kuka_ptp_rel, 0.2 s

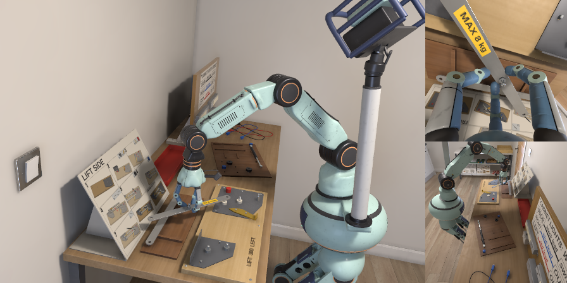R joints -31 37 79 -4 58 -42, 480 305 84, -3 0 -100, 25 97 -1, 28, tips 0 -21 145, 23 13 147, -18 8 144. Torso joints 268. Base. Camera 247 1396 784, 15 -91 -38, -98 -20 9

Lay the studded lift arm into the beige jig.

PTP_REL {A1 -0.73, A2 -2.29, A3 3.69, A4 -0.49, A5 -2.09, A6 16.20}
GRIP(13.2)
SET_index({index_x 0.5, index_y -1.3, index_z 0.0})
SET_middle({middle_x -0.5, middle_y 1.0, middle_z 0.6})
